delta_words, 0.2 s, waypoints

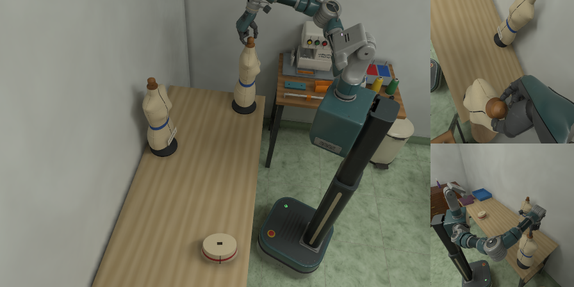R 170 874 1353, 34 93 15, -85 37 -38, 24, tips 15 20 124, 15 74 125, 6 43 74, -10 40 66, -21 39 60. Base. Camera 2113, 0 78 63, 100 0 0

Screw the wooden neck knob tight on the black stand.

R right 0 ccw 31t500501500i500500500m500500500l500500500 B500500500
